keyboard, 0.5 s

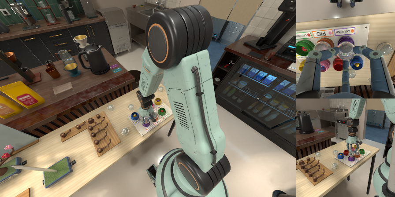R -14 661 351, 0 100 0, -100 0 -3, 40, tips 0 -26 146, 26 15 146, -24 14 146. Base. Camera 754, 0 78 62, 100 0 0

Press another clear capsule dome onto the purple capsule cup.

> d1 f24 x14
